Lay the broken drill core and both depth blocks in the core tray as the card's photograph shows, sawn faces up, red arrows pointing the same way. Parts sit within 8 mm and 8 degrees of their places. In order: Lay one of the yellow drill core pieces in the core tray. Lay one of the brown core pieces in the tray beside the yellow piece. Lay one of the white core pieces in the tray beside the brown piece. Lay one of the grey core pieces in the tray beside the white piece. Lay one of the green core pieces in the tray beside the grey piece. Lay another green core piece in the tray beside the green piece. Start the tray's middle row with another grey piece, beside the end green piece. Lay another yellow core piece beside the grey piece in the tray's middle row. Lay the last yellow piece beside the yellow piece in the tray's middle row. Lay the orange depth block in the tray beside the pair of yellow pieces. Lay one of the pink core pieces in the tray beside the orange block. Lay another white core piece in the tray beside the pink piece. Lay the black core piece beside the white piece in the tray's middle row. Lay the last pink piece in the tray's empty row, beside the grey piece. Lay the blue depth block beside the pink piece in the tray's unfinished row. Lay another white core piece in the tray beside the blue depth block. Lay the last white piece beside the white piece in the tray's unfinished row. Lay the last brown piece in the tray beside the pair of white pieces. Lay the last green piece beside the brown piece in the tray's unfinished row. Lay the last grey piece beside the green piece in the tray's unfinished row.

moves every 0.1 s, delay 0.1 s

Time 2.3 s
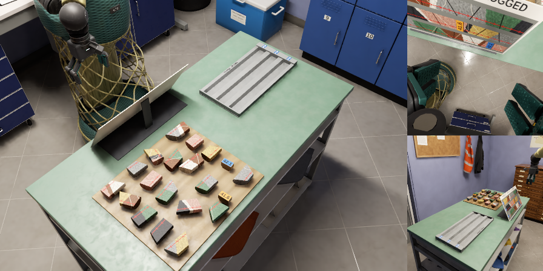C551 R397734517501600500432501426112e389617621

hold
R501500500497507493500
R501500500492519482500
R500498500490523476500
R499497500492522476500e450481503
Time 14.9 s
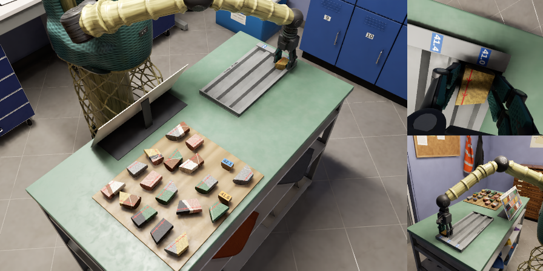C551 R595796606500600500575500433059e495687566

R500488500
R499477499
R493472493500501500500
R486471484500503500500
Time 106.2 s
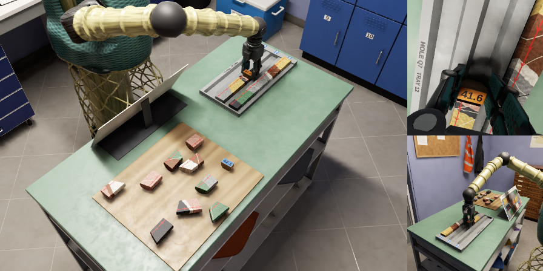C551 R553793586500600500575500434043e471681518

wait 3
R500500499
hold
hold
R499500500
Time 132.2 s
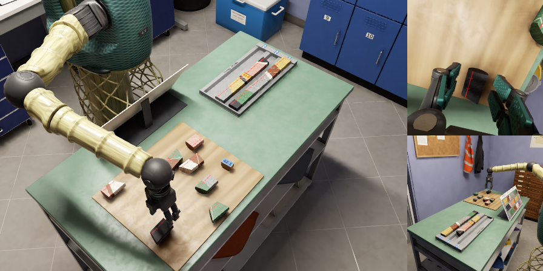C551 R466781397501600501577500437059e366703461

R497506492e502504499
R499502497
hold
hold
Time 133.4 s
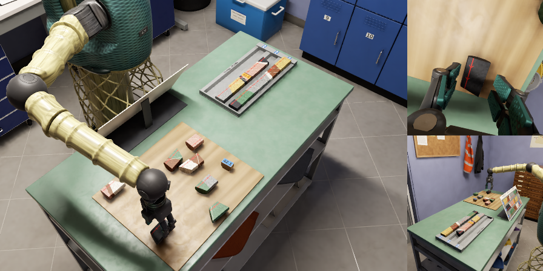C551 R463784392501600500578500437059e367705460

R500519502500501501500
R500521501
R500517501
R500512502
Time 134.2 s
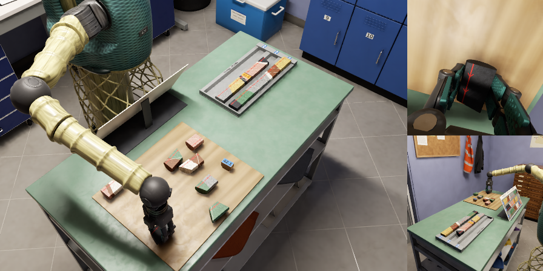C551 R463795393499600499577500437047e369708460

R500498501
R500490501
R500481501
R501471501e495494502
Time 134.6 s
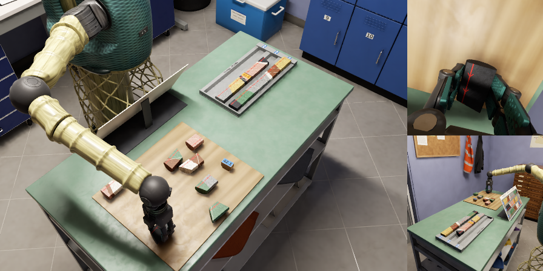C551 R463792392500600500577500437047e368706460

R501466503
R505469510
R511475521
R519483536
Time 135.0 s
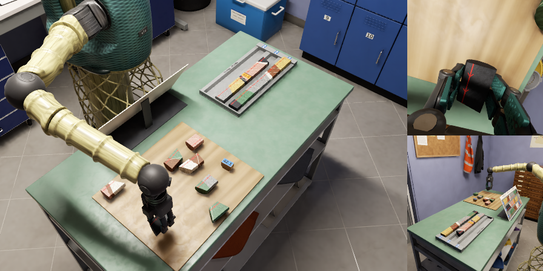C551 R465780397500600499577500437047e366702461

R526489549e502493501
R530494557501500500500e503495501
R531498560e508494501
R532499561e511491502
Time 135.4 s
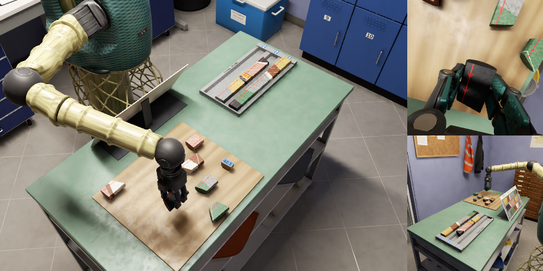C551 R478777420499600499577500437047e368698462

R531499560e515490502
R531499560e517489503
R530500559e522490503
R531500559501501500500e526489504
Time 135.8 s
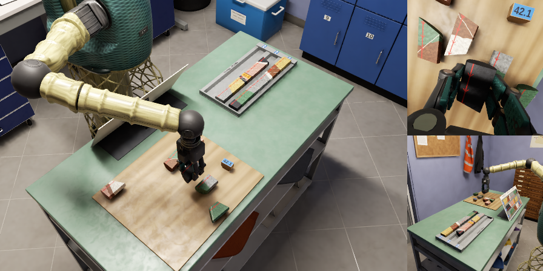C551 R490777443499600499577500437047e373694463

R532499561e529488505
R532498561e532488506
R531498561e534487508
R531499560e536488509
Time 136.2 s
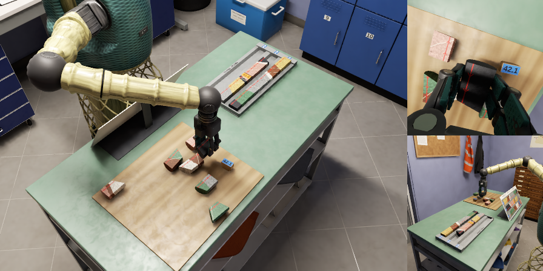C551 R503777469499600499577500436047e386689465

R532500560e539489511
R532500560e541488513
R531499560500501499500e542489515
R531498560e543490517
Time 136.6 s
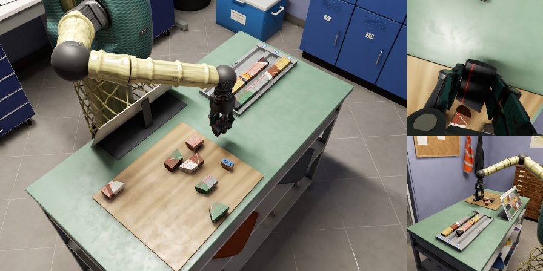C551 R519777499499600499576500435047e409682472

R531499560e545491520
R532499560501500500500e547492523
R532500560e546494524
R532499561e547495527
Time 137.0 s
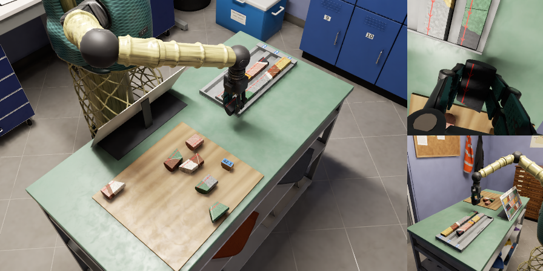C551 R533777525499600499576500435047e429678482

R531499560e545495529
R531499560501501499500e544497531
R531499560e544498534
R532499560e544500536
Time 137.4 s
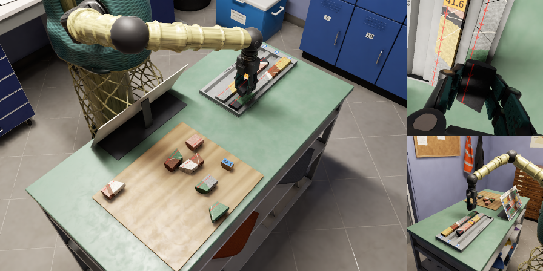C551 R546777551499600500576500435047e449677496

R532499560e543502538
R532499559e541503540
R531499559e539504542
R531500560500501499500e538506544
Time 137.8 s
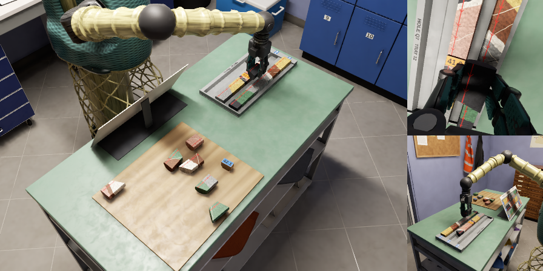C551 R558777574499600500576501435047e463677510

R531501560e537508546
R532503559e535511548
R531507558e533515548
R528510553e529516545
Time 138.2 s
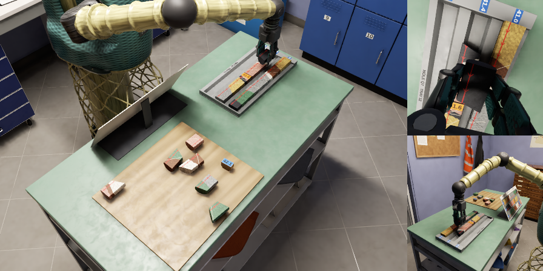C551 R574779604499600500575500434047e483683536

R523511544e524516539
R516510529
R510510516
R505513506
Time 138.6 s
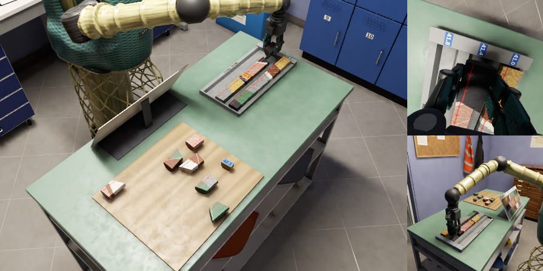C551 R581784618500600500575500434047e491689549

R501516501
R500510499
hold
hold
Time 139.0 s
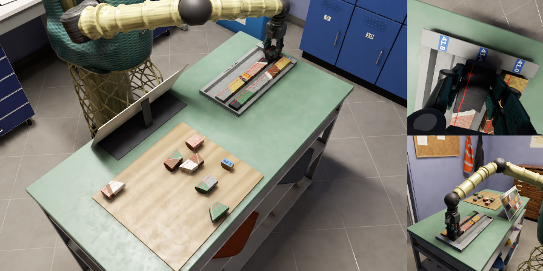C551 R581789618500600500575500434047e492691549

hold
hold
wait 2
R499499499
hold
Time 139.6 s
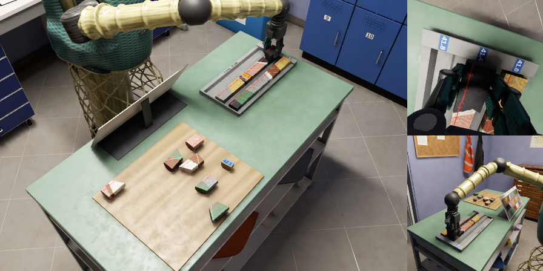C551 R581789618500600500575500434047e492691549

hold
hold
R497500497500501500500
R494502495
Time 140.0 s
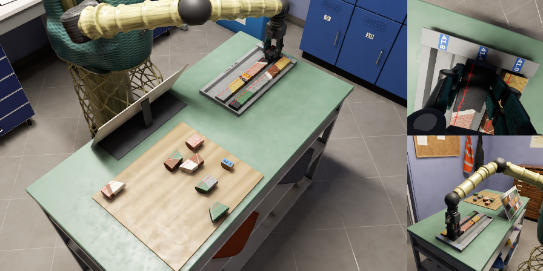C551 R581789617500600500575500433047e492691549

R495502496
R499502498
R500505499
R500508500e502508498
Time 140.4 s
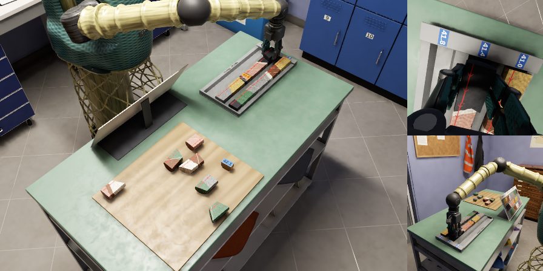C551 R580791616500600500575500433047e491691547

R500510500
R500510500
R499508501
R499505501500500500512
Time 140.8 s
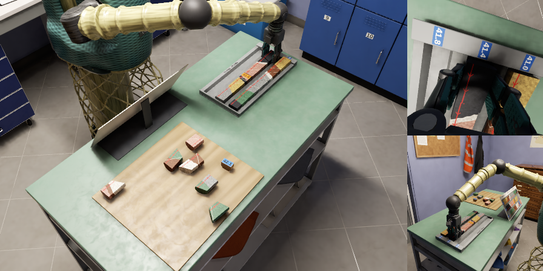C551 R580795616500600500574500433047e492694547

R500502500
hold
hold
R499498500
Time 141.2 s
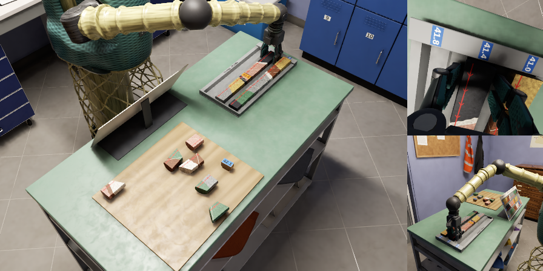C551 R580796616500600500575500433059e492694547

R499488500
R499477499
R495472492e491484490
R488472483e486482481
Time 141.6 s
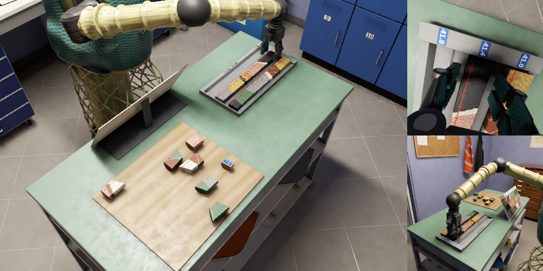C551 R579789616500600500575500433059e491691547

R479475469e479479469
R471479458500501501500e472478460
R467487451e468481455
R464496448e466486454
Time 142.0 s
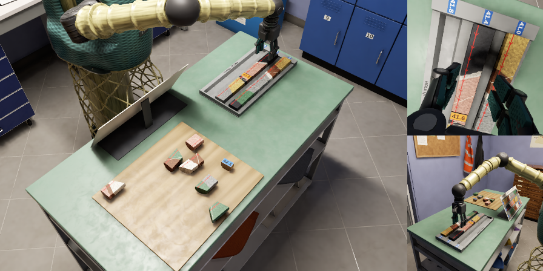C551 R567779598500600500574500433059e478680529

R464500447e464489454
R464501447500501501500e463492456
R463500447e461493458
R463500447500501501500e459494459
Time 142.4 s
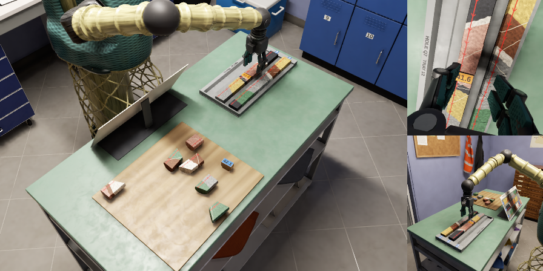C551 R553779578500600500573500432059e466676514

R463500447e458496461
R464500447e456497463
R464501447e455499466
R464500447500501501500e453500467
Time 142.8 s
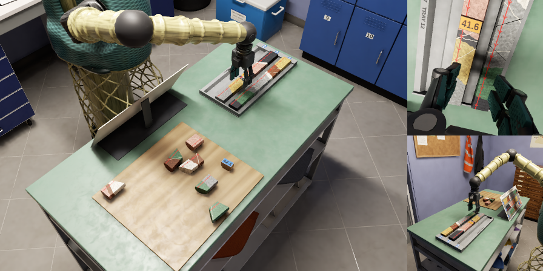C551 R535779552500600501573500432059e442674493

R463500446e451502469
R463500447e451504471
R463501447499501501500e450506473
R464500448e449506476
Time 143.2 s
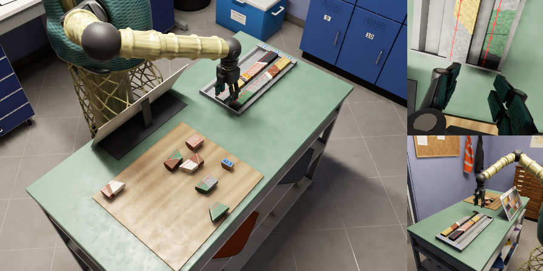C551 R519779528500600501572500430059e419676479

R464501448e450509479
R464501447e449510481
R464503447e449512483
R465505448499501500500e451514485
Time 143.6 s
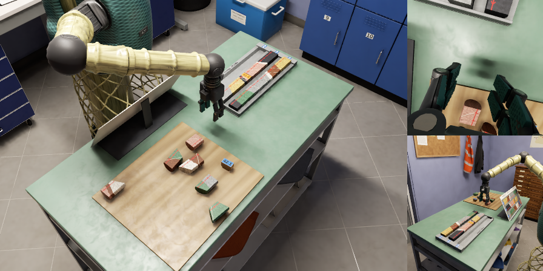C551 R503780505500600501572500430059e396680470

R468507453e457515488
R473509461e465515491
R482509473
R490507485
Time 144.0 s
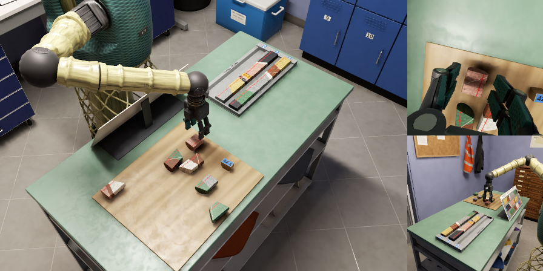C551 R491783488501600501571500430059e380687466

R497503493
R500500498500501501500
hold
hold
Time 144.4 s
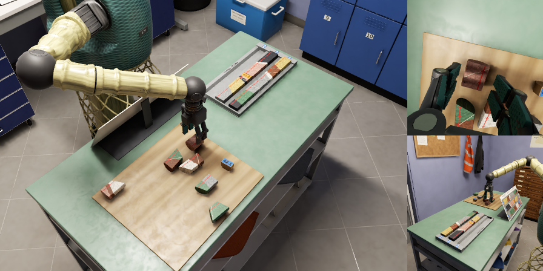C551 R490784486500600501571501429059e379687465

hold
hold
R500500502
hold
hold
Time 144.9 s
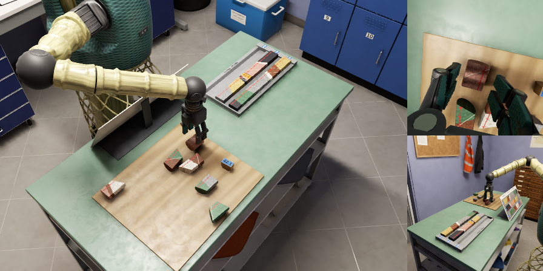C551 R490784486500600500571501429059e379687466

hold
R500509501499499500500
R500519500499499499500
R500521500
R500518501
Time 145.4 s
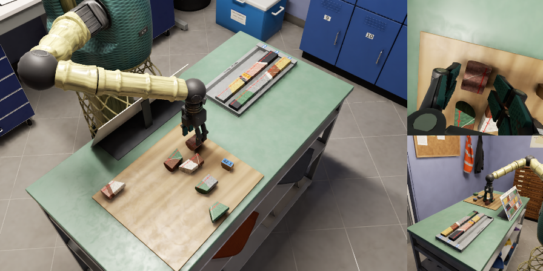C551 R490790486500600500571500430059e381689465

R500512501
R500507501500500500480e501506498
R500503501
hold
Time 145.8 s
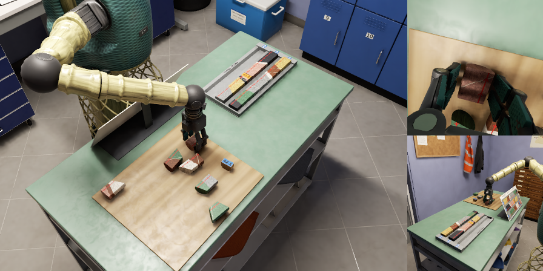C551 R490795486500600500571500430051e382691464

hold
R501499500
R501491500
R500482500
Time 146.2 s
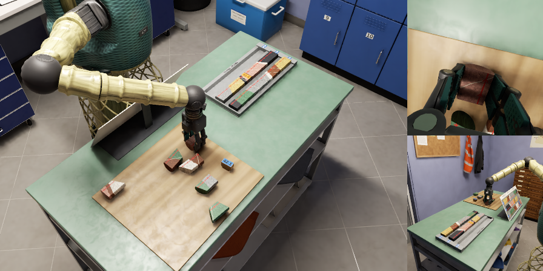C551 R490794486500600500571500430047e382690465

R500472501
R501467502500501500500e493491503
R503470506500506500500
R507478511500513500500
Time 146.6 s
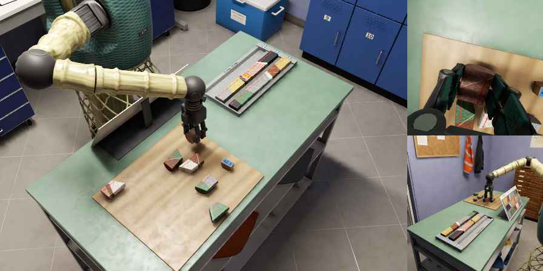C551 R491781487501600500568499427047e379686466

R513485519500522501500
R517491526500531501500e525482509
R519495531499536500500e529482511
R519498533500538500500e531481513
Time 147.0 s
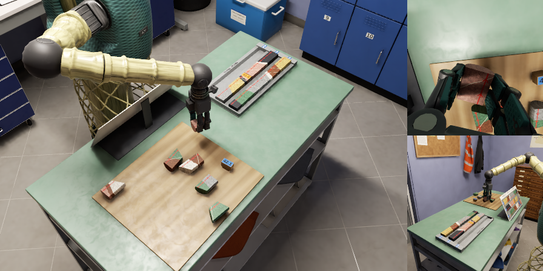C551 R497777498500600499531499405047e389678470

R520499533500539500500e532481514
R519499534500539500500e532481516
R518499535500539500500e532480518
R517499535501539500500e531479520
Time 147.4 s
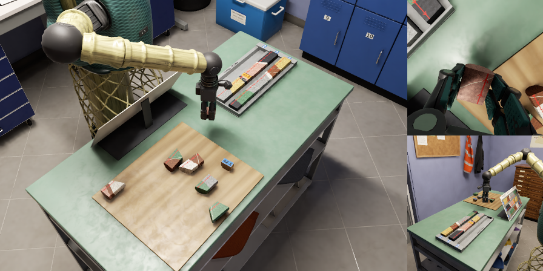C551 R506777512499600499471499404047e404669478

R517499535500539499500e531478522
R516499535500540499500e530478524
R514499536500540500500e529478527
R512499536500539500500e528478529
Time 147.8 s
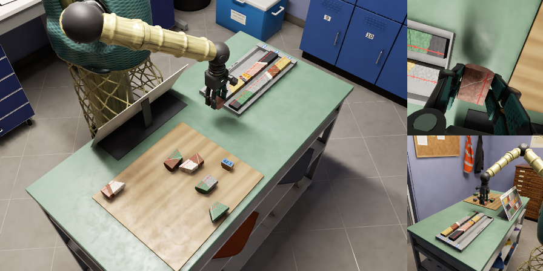C551 R512777526499600499427499432047e414662485

R511498537500539500500e527477531
R508498537501539500500e525476534
R505500538501539500500e523475537
R502501538500539499500e521475539
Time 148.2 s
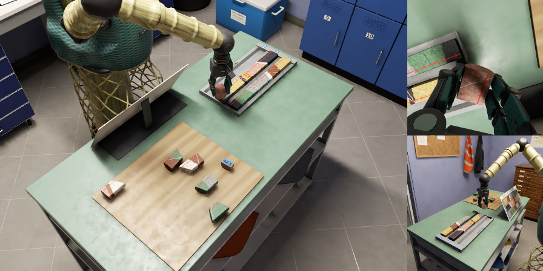C551 R517777544499600500400499493047e429648504

R496503538500539500500e519475542
R491506536500538500500e517475544
R487510530500535500500e514479541
R484512524500530500500e513480543
